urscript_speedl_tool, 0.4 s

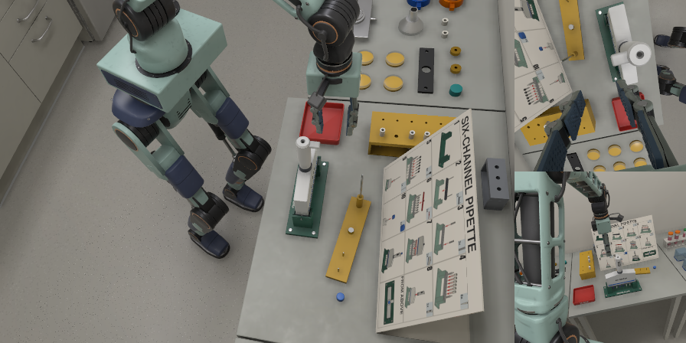R 55 809 601, 1 100 -1, -98 1 20, 50. Base. Camera 1079, -11 85 52, 99 13 0

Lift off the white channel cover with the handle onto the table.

speedl(in_tool([0.022, 0.133, -0.015, 0.00, 0.00, 0.00]), a=5)
rq_move(163)
set_base([0.000, 0.000, 0.000])
